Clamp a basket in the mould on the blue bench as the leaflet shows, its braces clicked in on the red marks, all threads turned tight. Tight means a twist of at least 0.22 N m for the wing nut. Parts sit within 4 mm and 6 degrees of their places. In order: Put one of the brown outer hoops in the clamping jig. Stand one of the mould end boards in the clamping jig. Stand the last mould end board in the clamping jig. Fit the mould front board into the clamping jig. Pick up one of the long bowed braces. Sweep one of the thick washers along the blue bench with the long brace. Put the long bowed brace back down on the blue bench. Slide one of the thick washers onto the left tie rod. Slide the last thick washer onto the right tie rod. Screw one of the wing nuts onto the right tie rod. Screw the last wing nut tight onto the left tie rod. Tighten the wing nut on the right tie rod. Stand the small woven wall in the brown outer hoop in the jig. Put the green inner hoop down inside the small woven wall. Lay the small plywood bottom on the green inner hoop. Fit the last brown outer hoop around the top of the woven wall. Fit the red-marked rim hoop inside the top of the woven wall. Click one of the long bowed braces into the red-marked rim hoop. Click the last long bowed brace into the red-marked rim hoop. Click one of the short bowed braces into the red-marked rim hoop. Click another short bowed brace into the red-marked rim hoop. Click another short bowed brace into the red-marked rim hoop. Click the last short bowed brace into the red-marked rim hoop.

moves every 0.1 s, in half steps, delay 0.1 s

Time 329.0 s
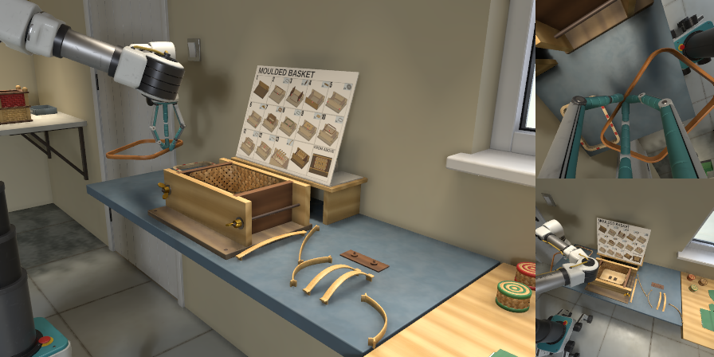C516 R418582620500600500405500531001t500491698i503505698m495505698e434520531

R533462423499566501500
R536466423500566500500
R536468420500566500500
R539474417499566499500
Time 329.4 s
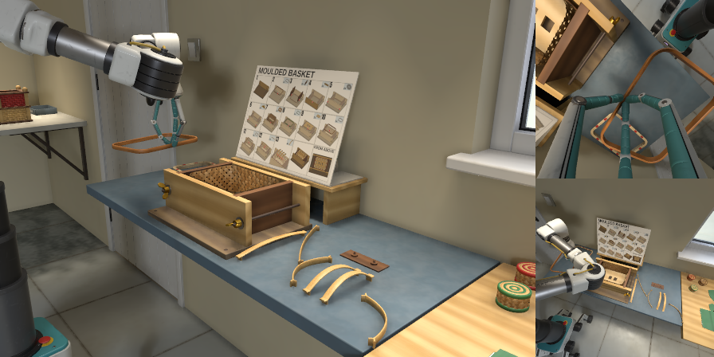C516 R425576607500600501424499565001t500491698i503505698m495505698e436517518

R539478414500564500500
R540480413500564500500
R540484413500566500500
R542488412500566500500
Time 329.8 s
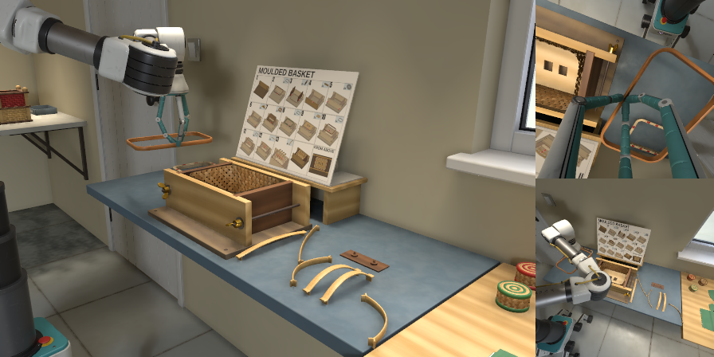C516 R432573592500600501454499589001t500491698i503505698m495505698e437513503

R542492412500566500500
R543496410500566500500
R543500410500566500500
R543504410500564500500i479483488
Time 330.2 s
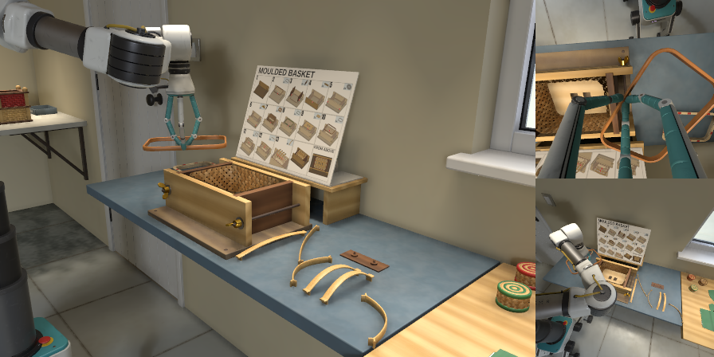C516 R440572577501600501492499600001t500491698i503505698m495505698e434507487

R546508411500564500500
R547512412500566500500
R550514412501566499500
R549518414501566499500
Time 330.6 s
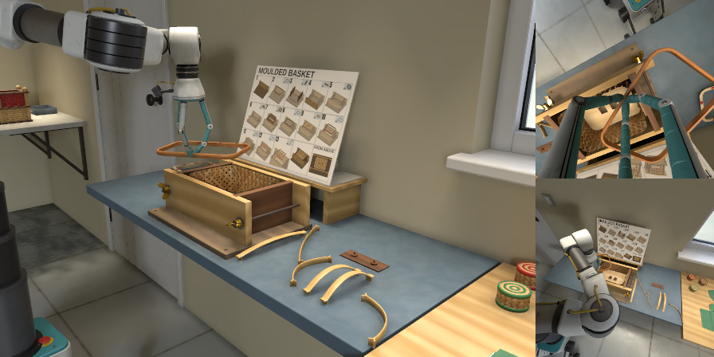C516 R447574563501600501526499597001t500491699i503504698m495505698e430500473

R546518419501562499500
R532512442501544499500
R516506470
hold
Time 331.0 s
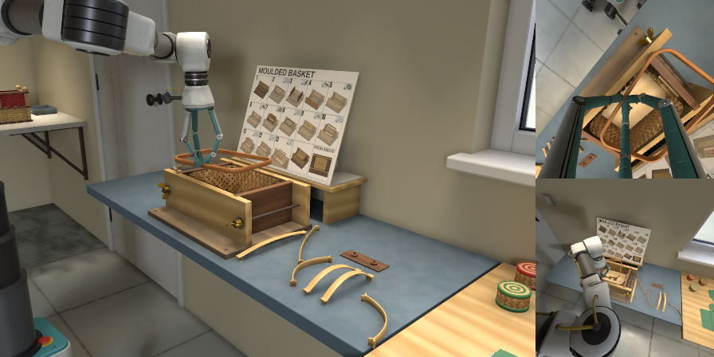C516 R456577549501600502560498580001t500491699i503504698m495505698e425491463

hold
hold
hold
R496496501500500500500
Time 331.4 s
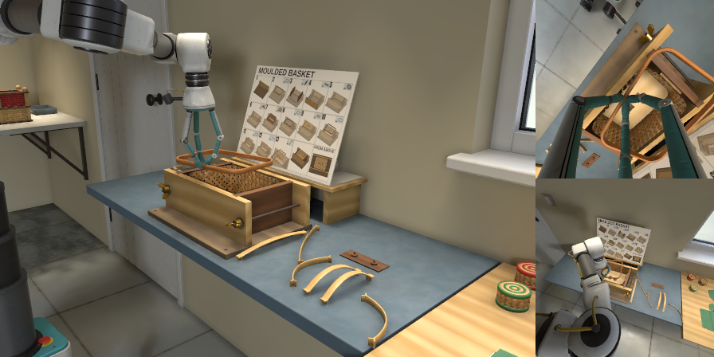C516 R456578549502600502561498579001t500491699i503504698m496505698e424491462

R499498496500504500500
R514506474500522500500
R530516452501538501500
R528514453501536501500
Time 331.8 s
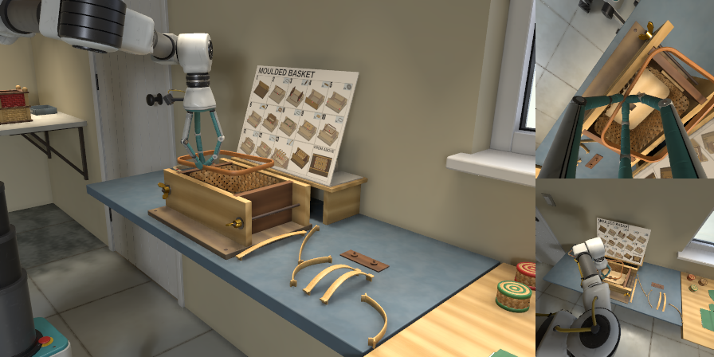C516 R457578547501600501566498575001t500491699i503504698m496505698e424490461

R516506473501522499500
hold
R497498500
hold
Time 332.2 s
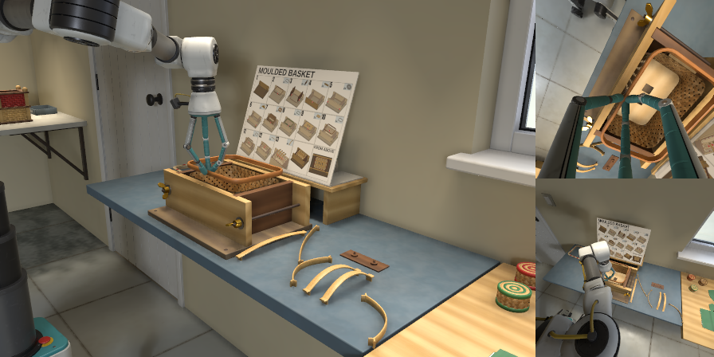C516 R461580542502600502575498566001t500491699i503504698m495505698e422487459

hold
R497508503497498503500
R497516503497496505500
R498520504495496507500
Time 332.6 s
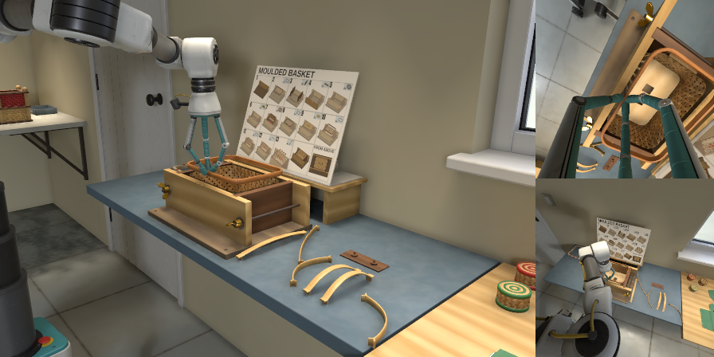C516 R461581542501600501575499566001t500491699i503504698m496505698e422487459

R499518501
R499510499497500503500
hold
R494498500
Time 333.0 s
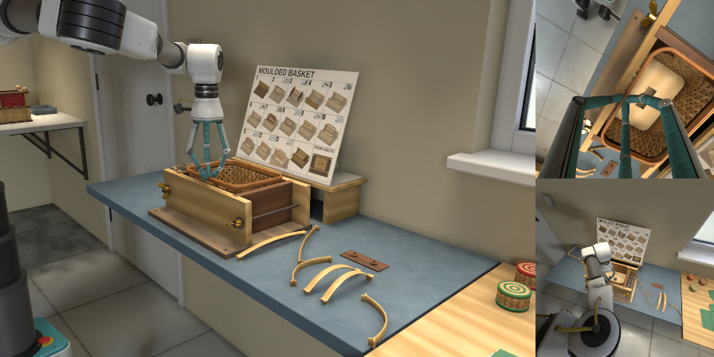C516 R461584542498600499574502567001t500491699i503504698m496505698e424491461

R491498505
R494496503
R497496497
R497496497
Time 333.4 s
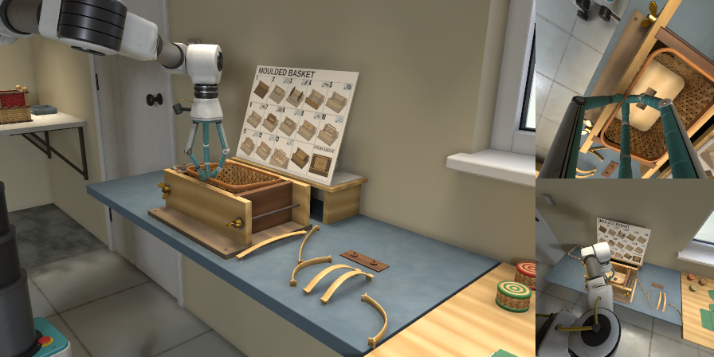C516 R460584542498600499574502567001t500491699i503504698m496505698e424491461

R493498501
R494498500
R497498497
R497496497
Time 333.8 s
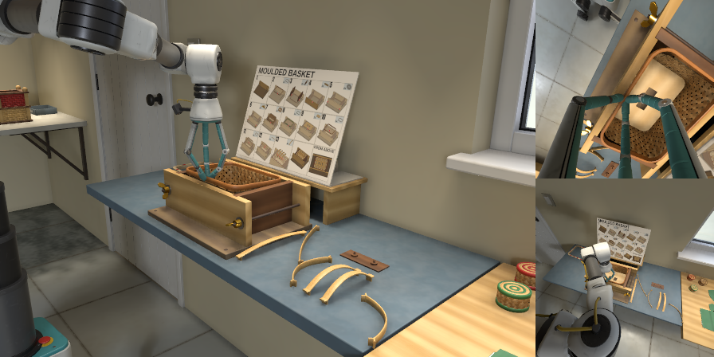C516 R460584542498600499574502567001t500491699i503504698m496505698e424491461

R494496500
R497498503
R500498503499500501500
hold
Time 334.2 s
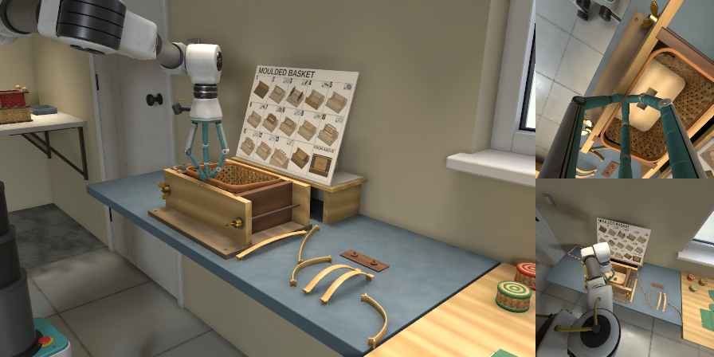C516 R460584542498600499574502567001t500491699i503504698m496505698e424490461

R500498503
hold
hold
R497498500
hold
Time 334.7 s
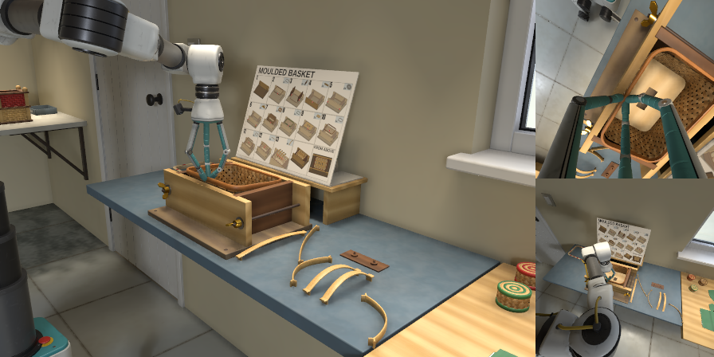C516 R460585542497600498574503567001t500491699i503504698m496505698e424491462

hold
R497500500
R497502500501500499500
R494504500
R493502498
R493500498501500499500
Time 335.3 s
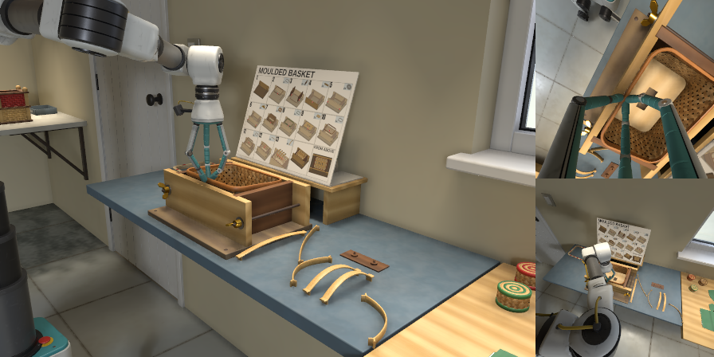C516 R460585542497600498574503567001t500491699i503504698m496505698e424491462

R496500498
R497500500
hold
hold
